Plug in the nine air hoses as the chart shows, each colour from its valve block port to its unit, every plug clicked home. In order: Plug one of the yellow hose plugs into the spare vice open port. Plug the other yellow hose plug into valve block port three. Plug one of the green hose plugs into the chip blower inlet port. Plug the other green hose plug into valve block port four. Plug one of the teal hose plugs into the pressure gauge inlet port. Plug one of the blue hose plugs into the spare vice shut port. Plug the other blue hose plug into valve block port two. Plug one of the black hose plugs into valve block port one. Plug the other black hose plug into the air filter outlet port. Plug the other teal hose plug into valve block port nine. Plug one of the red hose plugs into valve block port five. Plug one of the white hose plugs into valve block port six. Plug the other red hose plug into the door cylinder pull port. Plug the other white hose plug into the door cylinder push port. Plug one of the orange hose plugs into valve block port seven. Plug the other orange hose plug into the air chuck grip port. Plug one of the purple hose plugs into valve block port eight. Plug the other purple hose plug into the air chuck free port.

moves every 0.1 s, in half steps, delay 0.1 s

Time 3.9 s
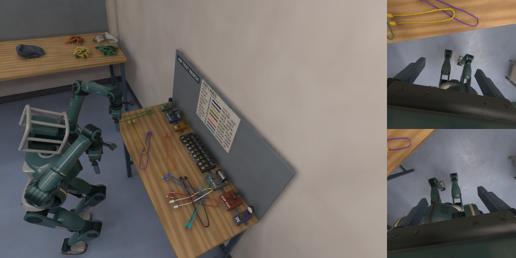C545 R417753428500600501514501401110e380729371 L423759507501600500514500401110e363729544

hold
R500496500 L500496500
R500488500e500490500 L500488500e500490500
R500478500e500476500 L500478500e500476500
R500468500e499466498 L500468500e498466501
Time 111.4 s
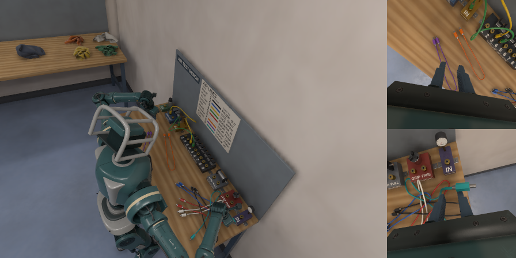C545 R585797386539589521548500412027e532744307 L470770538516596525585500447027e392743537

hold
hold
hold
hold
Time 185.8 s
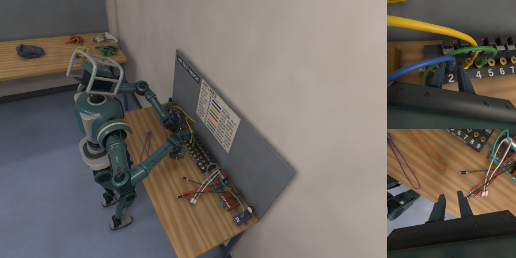C545 R511770459508596528596500473027e456734391 L532822550568572514520500402027e445748587

L425428479500500509500
L419430475497500523500
L413434471493500534500
L409438468491500539500
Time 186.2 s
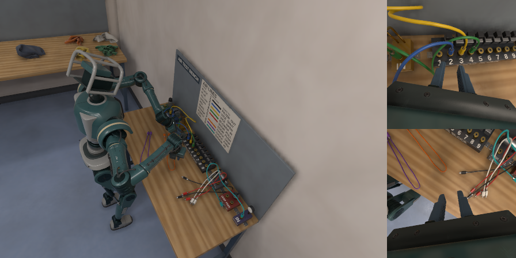C545 R511770459508596528596500473027e456734391 L517807546563577513520500402027e442734594

L417448471492500536500
L433460477494500531500
L456476485496500521500
L482490493499500512500
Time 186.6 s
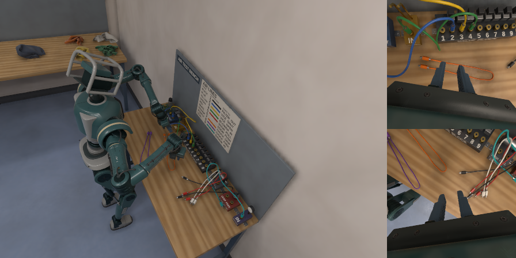C545 R511770459508596528596500473027e456734391 L500796540542590508520500402027e438725596

hold
hold
hold
L500500500 B500498500
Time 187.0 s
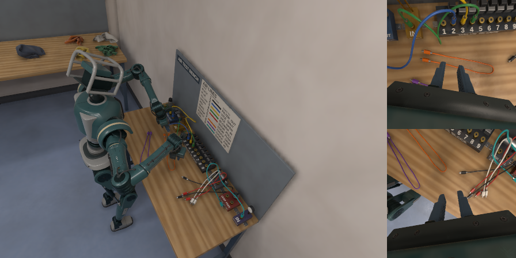C545 R511770459508596528596500473027e456734391 L497795539537592508520500402027e438724596

B500494500
B500488500
B500482500
B500477500
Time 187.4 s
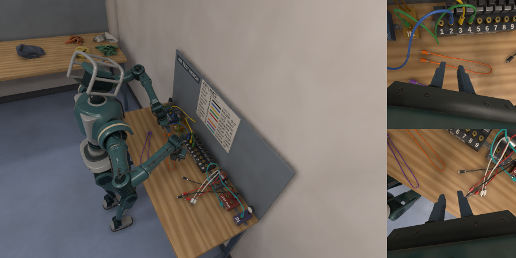C545 R513770456508596528596499473027e457734389 L499795536537592507520500402027e440724594

B501473500
B501469500
B500466500
B500464500
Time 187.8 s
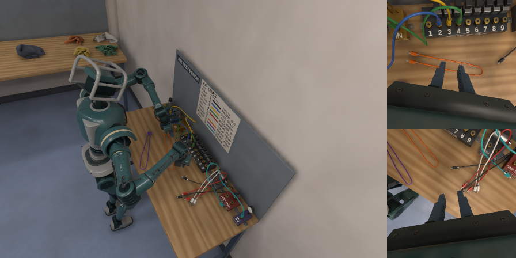C545 R520770446508596528596500473027e463734380 L506795526537592507520500402027e446724585

B500465500
B501467500
B501469501
B500471501
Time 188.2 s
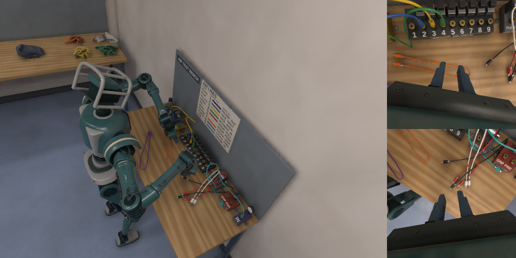C545 R528770433508596528596500473027e471734367 L514795513537592508520500402027e454724572

B500476500
B500481500
B500487500
B500493500
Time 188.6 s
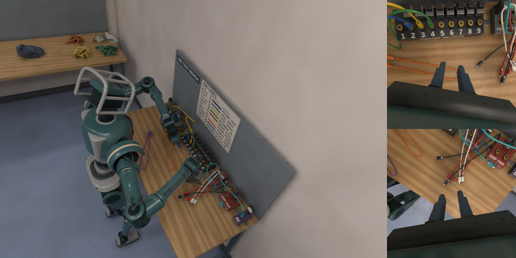C545 R533770424508596528596500473027e477734358 L519795505537592508520500402027e459724562

hold
hold
hold
hold
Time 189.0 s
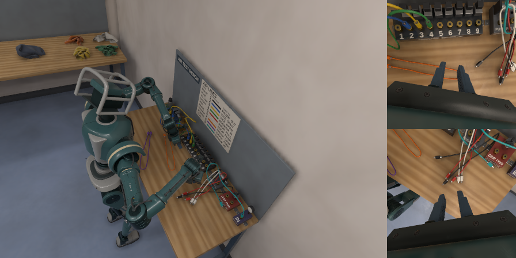C545 R533770424508596528596500473027e478734356 L519795504537592508520500402027e460724561

hold
L484498518500494500500
L465494540498488501500
L446488561499482503500
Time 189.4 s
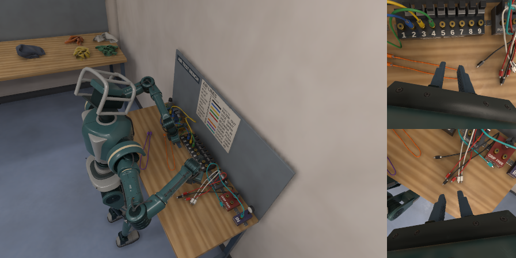C545 R533770424508596528596500473027e478734356 L517794506537592509523500403027e459724562

L434486573499480503500
L429482577499478503500
L430480579499478503500
L430480579499480503500
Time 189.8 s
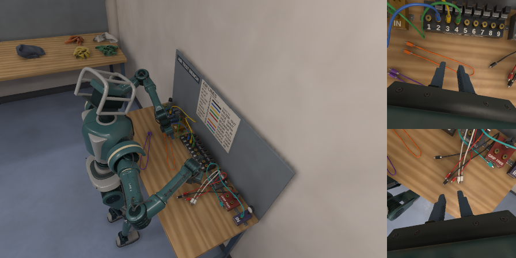C545 R533770424508596528596500473027e478734356 L503791522534593513537499407027e449720575

L429480577499482503500
L429478577499482503500e416482553
L427476578500482504500
L429476577500482504500
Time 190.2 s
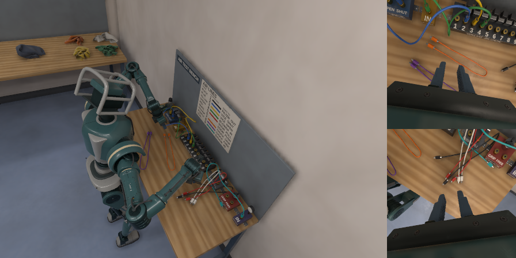C545 R533770424508596528596500473027e478734356 L488786539531594516550498413027e432716588

L429476577499482503500
L430476579499482503500
L429478577500482504500
L429476577500482504500e388518519
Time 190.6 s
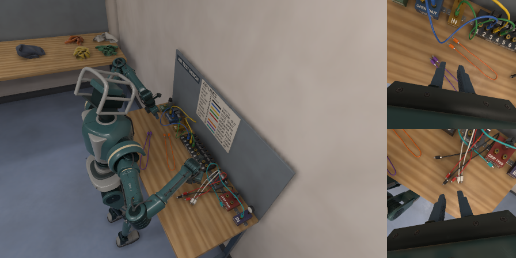C545 R533770424508596528596500473027e478734356 L473781556528594519561498421027e409717598

L429476577499482503500e385526512
L429476577501480502500e389536506
L430478579499480503500e396546498
L430478579500480504500e405550492
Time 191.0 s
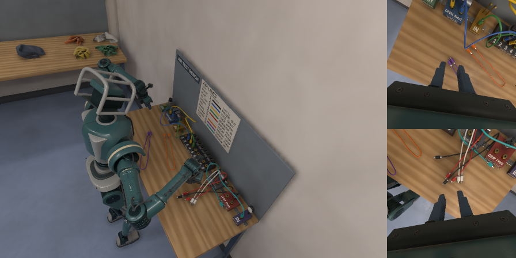C545 R533770424508596528596500473027e478734356 L457776572524595522571499430027e384724601

L430478579500480504500e411554487
L427482578499480503500e417558480
L431484577499478503500
L443488565500480504500
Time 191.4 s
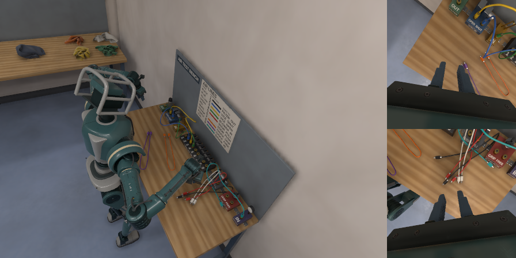C545 R533770424508596528596500473027e478734356 L442772589519595524581499441027e364736598

L459492546502486504500
L479496527501492502500
L493498510
hold
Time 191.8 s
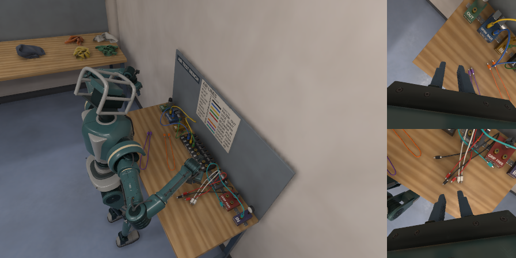C545 R533770424508596528596500473027e478733356 L435770597515596525586500449027e356742595

L500500500
hold
R503502501501502502500
R507508506504510509500
R515516513508520518500e528516509
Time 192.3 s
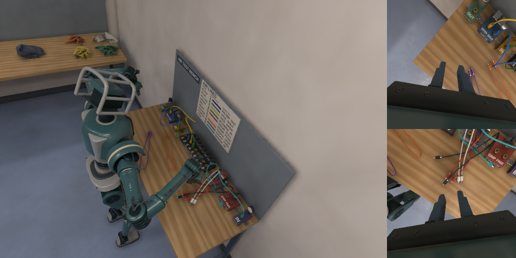C545 R534770424507595529596501472027e478734356 L435770597515596525586500449027e356742595

R524526520510530526500e544526515
R532536527509538535500e555530521
R533546536507546545500e564532531
R534558542503552551500
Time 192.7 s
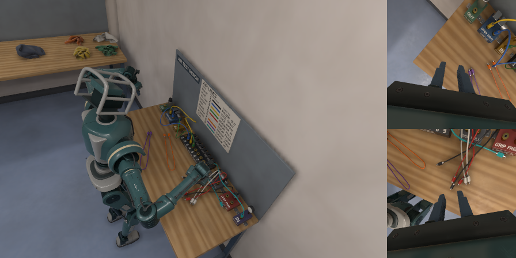C545 R539777429493593535583525450027e487738359 L435770597515596525586500449027e357742595

R533568549497556558500
R529574555490558561500e577542555
R523580557482560563500e572538564
R518580560475558562500
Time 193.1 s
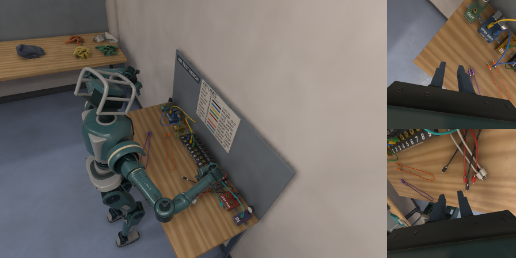C545 R546792440469586540538550422027e503747370 L435770597515596525586500449027e357743595

R510582561469554559500
R503578560465550555500
R498572555463544549500e545532576
R495562548461538541500e535524570
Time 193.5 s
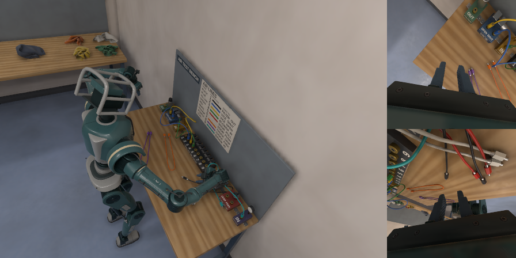C545 R548809452448576538484534407027e516757386 L435770597515596525586500449027e357743595

R496550541464532533500e525522561
R494540531471526524500e518516547
R495530522479518516500
R498516514487510510500
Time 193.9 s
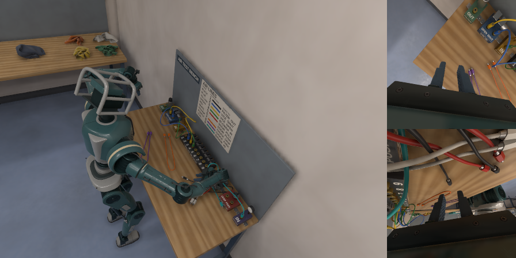C545 R547819461438571533458505409027e522761400 L435770597515596525586500449027e357742595

hold
hold
R500500500
hold
R498502501
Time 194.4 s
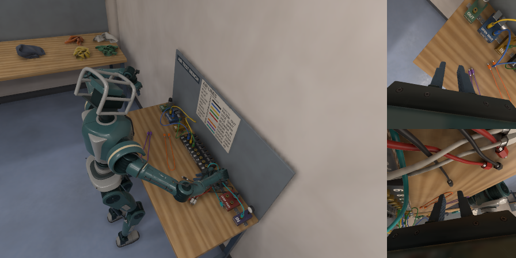C545 R547821462436570532455500411027e523762403 L435770597515596525586500449027e357743595

R484508509500502500500
R465518520
R450528526499502498500
R446538531499504498500
